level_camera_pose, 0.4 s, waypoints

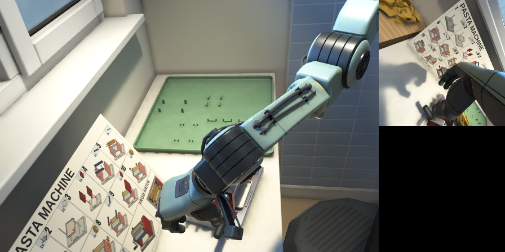R -48 574 449, 20 93 31, -97 16 16, 55, tips 19 19 149, 31 93 150, 8 94 150, -13 48 80. Base. Camera 720, -7 59 81, 99 11 0
R488643362520593531403516516055t500500500i500500500m500500500r500500500 B500500500

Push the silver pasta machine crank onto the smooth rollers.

R487643361520593530403516516060t500497500i500502500m500502500
